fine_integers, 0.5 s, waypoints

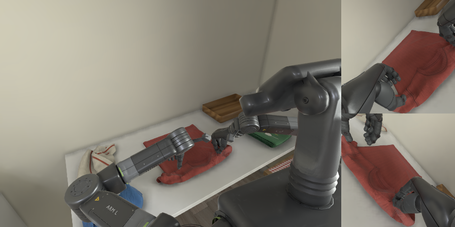R 499 -128 57, 0 -1 -100, 89 45 0, 0, tips 15 42 125, 21 47 125, 6 52 126, -12 47 122, -28 49 109. L 486 85 83, 0 0 -100, -100 9 0, 37, tips 15 -21 124, 21 -73 125, 4 -73 125, -12 -73 122, -27 -76 109. Base. Camera -69 292 675, 81 -28 -51, -35 -93 -5
49921,-12792,5733,16499,26689,-57,0,1465,4177,12498,2097,4740,12455,606,5231,12614,-1208,4737,12172,-2799,4902,10946,48616,8490,8346,-21176,23165,-16,3714,1513,-2069,12392,2055,-7299,12499,382,-7268,12513,-1247,-7263,12174,-2724,-7554,10925,0,0,0

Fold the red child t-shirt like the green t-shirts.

49905,-12812,5722,16504,26686,-60,0,1964,7987,10382,1880,2869,11442,516,3996,11959,-1209,4730,12172,-2788,4899,10946,48631,8975,3089,-22581,21786,0,3632,1518,-2123,12461,2153,-7245,12498,384,-7229,12512,-1249,-7237,12175,-2717,-7530,10925,-6,-1,0
